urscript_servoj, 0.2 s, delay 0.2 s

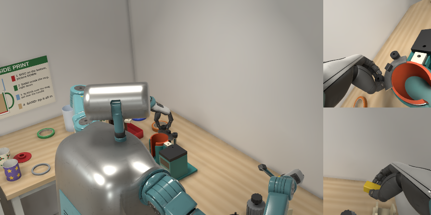R joints 25 61 -9 115 61 -52 55, 537 -301 242, 29 59 -75, 95 -25 17, 19, tips 15 29 124, 21 62 125, 4 62 125. L joints 103 75 -106 95 91 -44 -1, 525 405 162, -1 0 -100, -93 36 1, 20, tips 16 -29 124, 23 -64 125, 6 -65 125. Torso joints 323. Base. Camera -453 -963 1172, 51 72 -47, 80 -60 -5
servoj([0.4432, 1.0634, -0.1556, 2.0142, 1.0675, -0.9108, 0.9664]) # right
rq_move(205) # right
set_thumb([0.015, 0.029, 0.124]) # right
set_index([0.021, 0.062, 0.125]) # right
set_middle([0.004, 0.062, 0.125]) # right
servoj([1.7916, 1.3010, -1.8443, 1.6589, 1.5953, -0.7653, -0.0185]) # left
rq_move(201) # left
set_thumb([0.016, -0.029, 0.124]) # left
set_index([0.023, -0.064, 0.125]) # left
set_middle([0.006, -0.065, 0.125]) # left
set_torso([0.323])
set_base([0.000, 0.000, 0.0000])

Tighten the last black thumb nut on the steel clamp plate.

servoj([0.4362, 1.0602, -0.1581, 2.0081, 1.0654, -0.9028, 0.9606]) # right
rq_move(245) # right
set_thumb([0.017, 0.045, 0.120]) # right
set_index([0.020, 0.054, 0.123]) # right
set_middle([0.005, 0.056, 0.123]) # right
servoj([1.6167, 1.2088, -1.6347, 1.3840, 2.0438, -0.9711, -0.8457]) # left
rq_move(238) # left
set_thumb([0.015, -0.031, 0.124]) # left
set_index([0.023, -0.063, 0.125]) # left
set_middle([0.006, -0.064, 0.125]) # left
set_torso([0.326])
